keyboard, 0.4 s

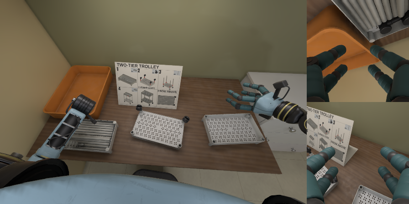R 343 385 304, -41 41 81, 89 0 45, 69, tips 19 -43 131, 19 43 131, -19 43 131, -19 -43 131. L -400 584 322, -55 79 27, -58 -13 -81, 36, tips 19 26 131, 19 -26 131, -19 -26 131, -19 26 131. Base. Head 8 56. Camera 749, 0 83 56, 100 0 0

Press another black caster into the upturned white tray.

L> a34 f4 s12 k1 q10 l12
